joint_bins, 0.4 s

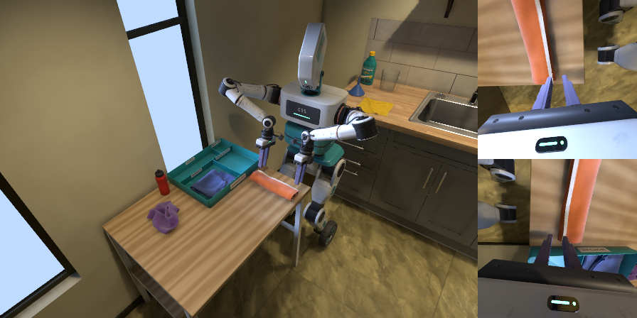R joints 116 30 -123 138 -105 65 19, 343 -122 72, 27 0 -96, 96 0 27, 26. L joints 118 29 -124 138 76 -63 19, 341 119 72, 27 0 -96, -96 0 -27, 26. Torso joints 330. Base. Camera 1356 675 1132, -56 -55 -62, -65 75 -7

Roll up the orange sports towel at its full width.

139 137 143 108 185 133 80 52 138 137 143 107 188 123 77 52 128 128 128 128
